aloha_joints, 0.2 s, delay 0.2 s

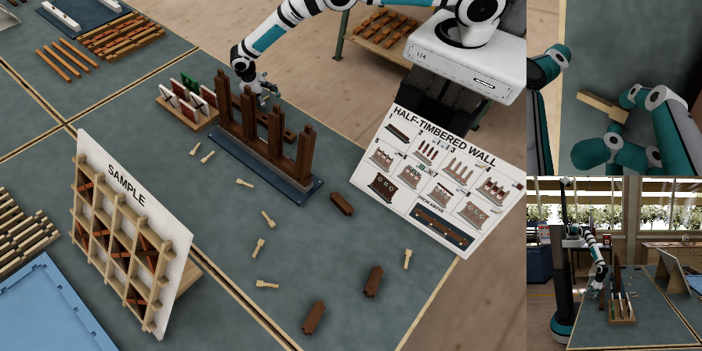R joints 59 84 52 -18 57 -4, 322 -556 20, -33 4 -94, 69 -68 -27, 65, tips 0 -78 147, 21 -7 147, -13 -17 93, -13 18 147, -112 -36 130. Torso joints 863. Base. Camera 1118 219 1007, -43 -41 -81, -68 73 -1
[1.025, 1.472, 0.916, -0.315, 0.988, -0.069, 0.41, 0.000, -0.078, 0.147, 0.021, -0.007, 0.147, -0.013, -0.017, 0.093, -0.013, 0.018, 0.147, -0.112, -0.036, 0.130, 0.863, 0.000, 0.000, 0.000]

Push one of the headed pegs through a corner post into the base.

[1.025, 1.471, 0.917, -0.315, 0.987, -0.069, 0.28, 0.000, -0.078, 0.147, 0.005, -0.001, 0.140, -0.013, -0.017, 0.093, -0.002, 0.003, 0.140, -0.113, -0.037, 0.129, 0.863, 0.000, 0.000, 0.000]
